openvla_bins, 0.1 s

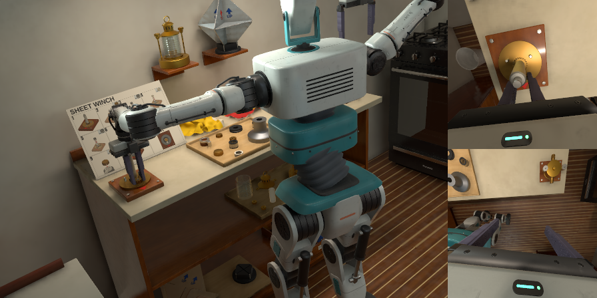R 526 -452 1749, 13 89 44, 91 -29 31, 128. L -313 109 1600, 13 89 43, 82 -35 46, 27. Base. Camera 1648, -13 -89 -44

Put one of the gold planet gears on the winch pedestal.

128 128 128 128 128 128 255 128 129 128 128 128 128 0 128 128 128
